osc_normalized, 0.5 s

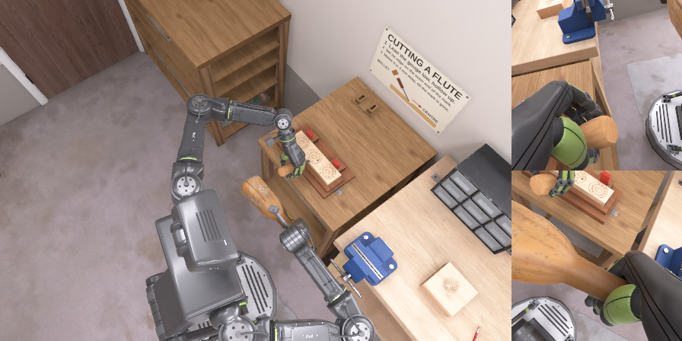R 304 28 1025, -36 12 -92, 90 30 -32, 0, tips 13 51 118, 20 40 121, 5 35 117, -11 44 118, -27 46 108. L 410 262 974, -35 -9 -93, -48 87 10, 29, tips -5 -21 121, 21 -63 125, 5 -68 126, -12 -71 122, -27 -64 109. Base. Camera 107 -254 2278, 14 39 -91, 93 -37 -2

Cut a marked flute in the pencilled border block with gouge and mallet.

[0.000, 0.000, 0.000, 0.000, 0.000, 0.000, 1.00, 0.000, 0.000, 0.000, 0.000, 0.000, 0.000, 0.000, 0.000, 0.000, 0.000, 0.000, 0.000, 0.000, 0.000, 0.000, -0.012, 0.007, 0.002, 0.000, 0.000, 0.000, 0.71, -0.007, 0.005, 0.004, 0.000, 0.000, 0.000, 0.000, 0.000, 0.000, 0.000, 0.000, 0.000, 0.000, 0.000, 0.000, 0.000, 0.000, 0.000]
